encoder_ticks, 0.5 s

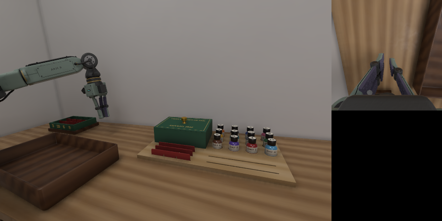R joints -51 100 77 90 -106 -98 53, 760 17 117, -1 -13 -99, -100 9 0, 14. Torso joints 612. Base. Camera 143 -510 293, 92 31 -23, 31 -95 -6
1468,3180,2929,3071,843,936,2652,14,612,0,0,2048

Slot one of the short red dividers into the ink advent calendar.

1567,3177,2922,3138,813,996,2491,14,612,0,0,2048
